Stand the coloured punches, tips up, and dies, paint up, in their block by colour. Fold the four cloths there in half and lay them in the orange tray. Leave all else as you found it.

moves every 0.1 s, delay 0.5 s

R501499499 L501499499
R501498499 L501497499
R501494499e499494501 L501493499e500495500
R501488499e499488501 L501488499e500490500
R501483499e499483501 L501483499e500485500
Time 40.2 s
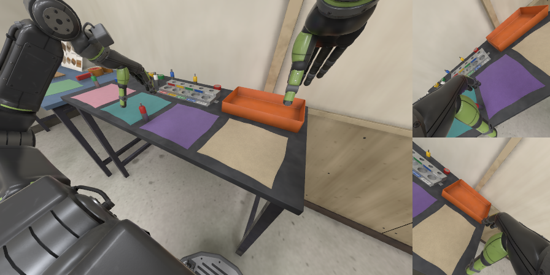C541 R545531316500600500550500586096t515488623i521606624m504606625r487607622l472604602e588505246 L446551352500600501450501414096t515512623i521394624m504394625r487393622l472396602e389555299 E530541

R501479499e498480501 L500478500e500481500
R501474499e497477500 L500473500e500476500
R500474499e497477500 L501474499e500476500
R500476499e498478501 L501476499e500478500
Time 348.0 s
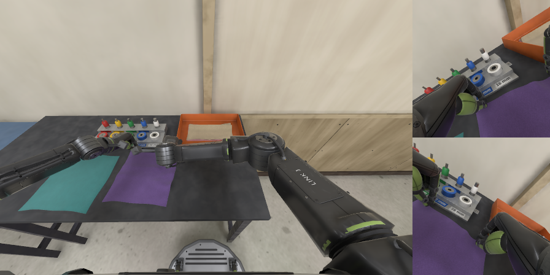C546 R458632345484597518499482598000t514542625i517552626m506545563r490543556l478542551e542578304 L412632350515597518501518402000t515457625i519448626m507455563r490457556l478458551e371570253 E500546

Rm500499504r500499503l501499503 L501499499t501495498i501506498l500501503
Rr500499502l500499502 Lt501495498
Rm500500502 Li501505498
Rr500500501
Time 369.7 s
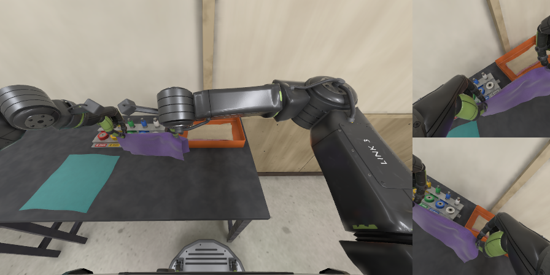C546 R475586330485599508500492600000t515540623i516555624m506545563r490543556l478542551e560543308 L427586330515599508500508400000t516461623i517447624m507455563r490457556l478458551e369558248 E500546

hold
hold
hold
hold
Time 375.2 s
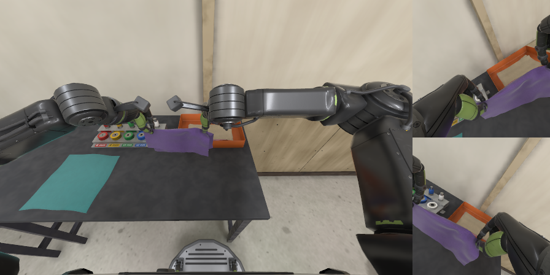C546 R502584335485598512500488599000t515540623i516555624m506545563r490543556l478542551e588544301 L454584335515598512501512401000t516461623i517447624m507455563r490457556l478458551e381561276 E500546

R524499517501500500500 L524499516
R523499520 L523498519
R521499520 L521498519
R516498516 L516499515
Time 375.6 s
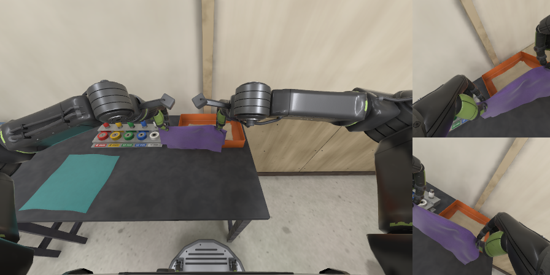C546 R514584339485598514499486599000t515540623i516555624m506545563r490543556l478542551e599546295 L466584339514598514500514401000t516461623i517447624m507455563r490457556l478458551e390561287 E500546

R511498511 L511499510
R505498505 L505499505
hold
hold
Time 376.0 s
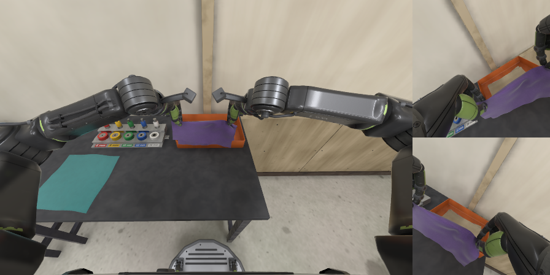C546 R526584348485598514499485599000t515541623i516555624m506545563r490543556l478542551e605548290 L477584348514598514500514401000t516461623i517447624m507455563r490457556l478458551e400561295 E500546

hold
hold
hold
R499500499 L499499499
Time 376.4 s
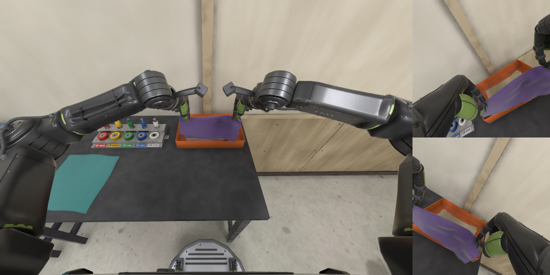C546 R528584351485598515499485599000t515541623i516555624m506545563r490543556l478542551e606548289 L480584351514598514500514401000t516461623i517447624m507455563r490457556l478458551e403561297 E500546

R498500499
hold
hold
L499499499
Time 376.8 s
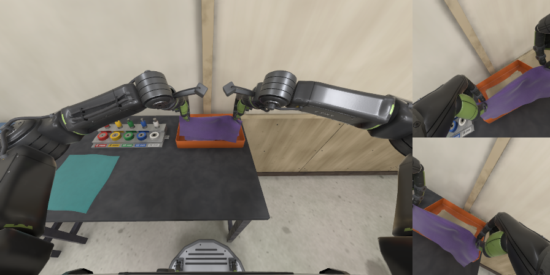C546 R529584351485598515499485599000t515541623i516555624m506545563r490543556l478542551e607548289 L480584351514598514500515401000t516461623i517447624m507455563r490457556l478458551e403562297 E500546

hold
hold
hold
R500499503 L500499503
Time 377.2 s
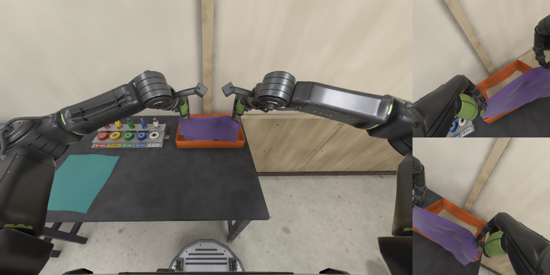C546 R528584351485598515499485599000t515541623i516555624m506545563r490543556l478542551e606548289 L480584351514598514500515401000t516461623i517447624m507455563r490457556l478458551e403562297 E500546

R500499508 L500499509
R499500514 L500500514
R499501518 L500501517
R499501519 L500501519
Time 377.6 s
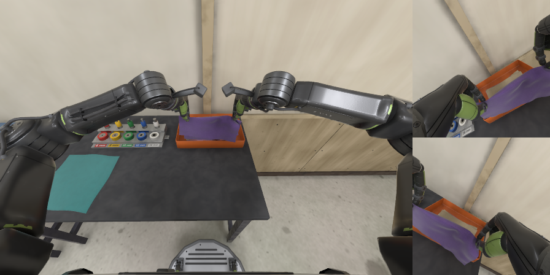C546 R528584351485598515499485599000t515541623i516555624m506545563r490543556l478542551e606548289 L480584351514598514500515401000t516461623i517447624m507455563r490457556l478458551e403562297 E500546

R500501518 L500501518
R500502516 L500503516e505499503
R500504514 L500505514
R499506511 L500506512
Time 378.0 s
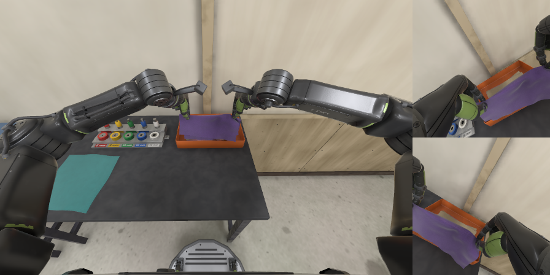C546 R528584356485598514499485599000t515541623i516555624m506545563r490543556l478542551e604549291 L480584356514598514500514401000t516461623i517447624m507455563r490457556l478458551e405562298 E500546

R499509509 L500509509
R500512506 L499512506
R500514504 L499514504
R500516502 L500516501
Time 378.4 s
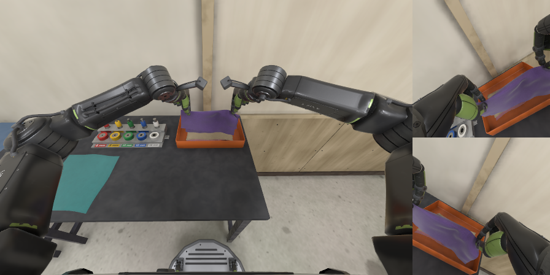C546 R528586364485598514499485599000t515541623i516555624m506545563r490543556l478542551e601550293 L480586364514598514500514401000t516461623i517447624m507455563r490457556l478458551e407562299 E500546

R500518500 L500518500
R500519499 L500519499
R500518498 L500518499
R499514498 L500515498
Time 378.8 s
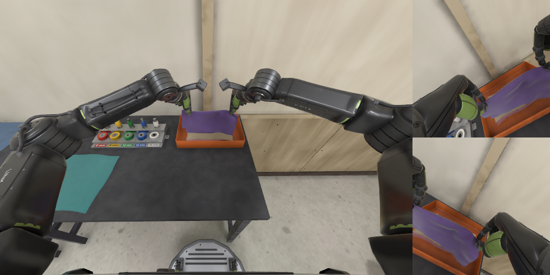C546 R528590368485598514499485599000t515541623i516555624m506545563r490543556l478542551e600553294 L480590368514598514500515401000t516461623i517447624m507455563r490457556l478458551e408564299 E500546

R500510499 L500510499
hold
R500500499
hold
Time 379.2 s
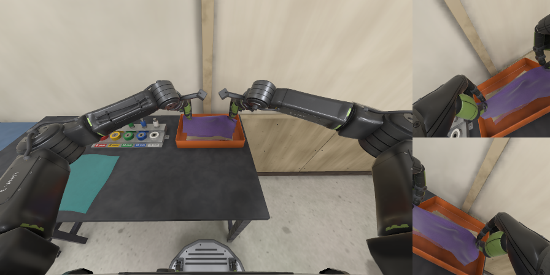C546 R528599369485598514499485599000t515541623i516555624m506545563r490543556l478542551e600557295 L480599368514598515500515401000t516461623i517447624m507455563r490457556l478458551e408569298 E500546

hold
hold
hold
hold
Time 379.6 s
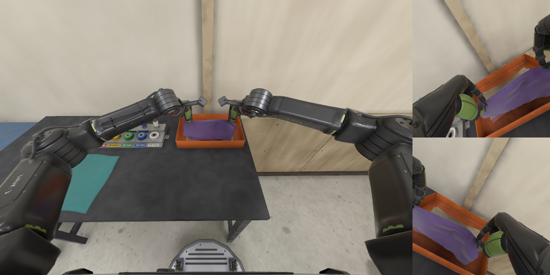C546 R528603369485598515499485599000t515541623i516555624m506545563r490543556l478542551e600558295 L480603368514598515500515401000t516461623i517447624m507455563r490457556l478458551e408571298 E500546

hold
hold
hold
hold
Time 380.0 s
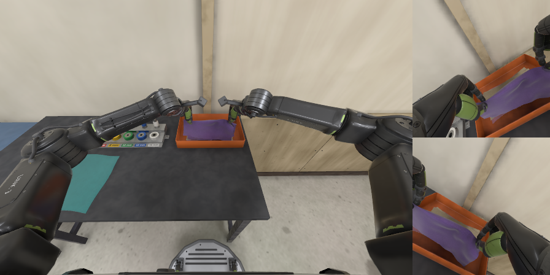C546 R528603369485598515499485599000t515541623i516555624m506545563r490543556l478542551e600558295 L480603369514598515500515401000t516461623i517447624m507455563r490457556l478458551e408571298 E500546

hold
hold
hold
hold
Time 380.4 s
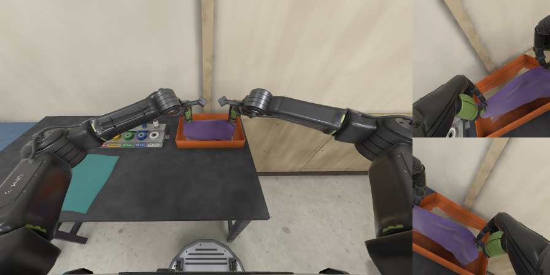C546 R528603369485598515500485599000t515541623i516555624m506545563r490543556l478542551e600558295 L480603369514598515500515401000t516461623i517447624m507455563r490457556l478458551e408571298 E500546

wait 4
R500502501 L500502501
R500505504 L500505504
R499508507 L500508507
R499509509 L500510509
R499510510 L500511509e505502502
R500510510 L500510509
R500510510 L500510510
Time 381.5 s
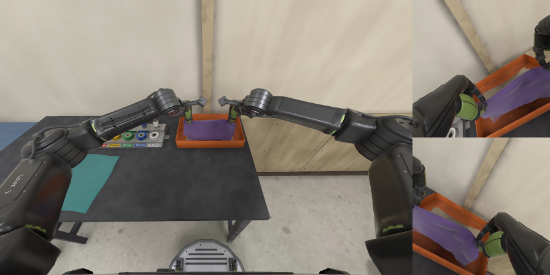C546 R528603369485598515499485599000t515541623i516555624m506545563r490543556l478542551e600559295 L480603369514598515500515401000t516461623i517447624m507455563r490457556l478458551e408571298 E500546

R500510510 L500511510
R500510510 L500510510
R500510510 L500509510
R499510510 L500509510
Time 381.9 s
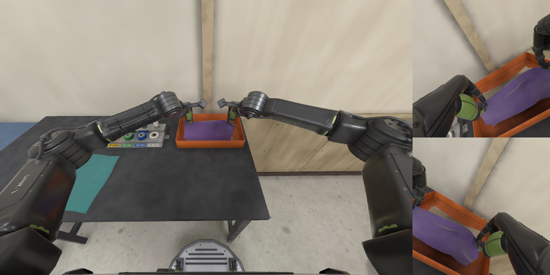C546 R528608374485598514499485599000t515541623i516555624m506545563r490543556l478542551e597561296 L480608373514598514500515401000t516461623i517447624m507455563r490457556l478458551e410572299 E500546

R499510510 L500510510
R500509510 L500510510
R500509511 L500510510
R500510511 L500510510
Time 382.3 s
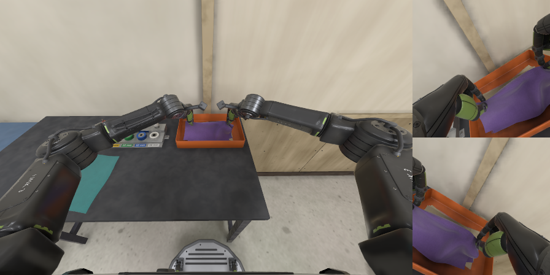C546 R528613378485598514499485599000t515541623i516555624m506545563r490543556l478542551e594563298 L480613378514598514500515401000t516461623i517447624m507455563r490457556l478458551e413575300 E500546

R500510510 L500510510
R500509510 L500509511
R500509511 L500509511
R499509511 L500509510
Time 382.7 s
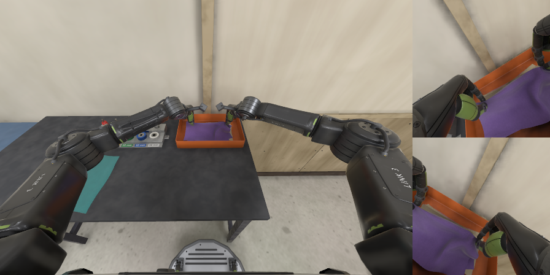C546 R528618383485598514499485599000t515541623i516555624m506545563r490543556l478542551e591566299 L480618383514598515500515401000t516461623i517447624m507455563r490457556l478458551e416577301 E500546

R500509511 L500509510500500499500
R499508510 L500509511
R500508510 L500509511
R500506508 L500506508
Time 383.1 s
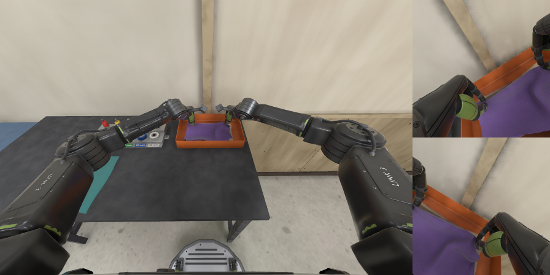C546 R528622388485598514499485599000t515541623i516555624m506545563r490543556l478542551e586568301 L480622388514598515500515401000t516461623i517447624m507455563r490457556l478458551e420578302 E500546

R500504505 L500504505
R500501502
hold
hold
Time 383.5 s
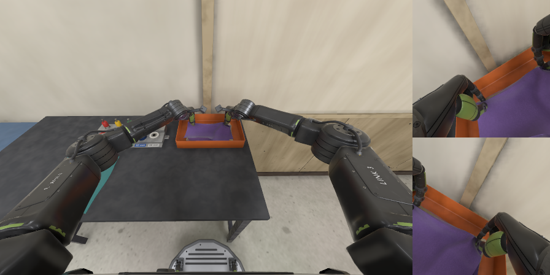C546 R528627394484598514499486599000t515540623i516555624m506545563r490543556l478542551e581570303 L480627393515598514500514401000t516461623i517447624m507455563r490457556l478458551e425580303 E500546

hold
hold
hold
Rt501507498i501493498
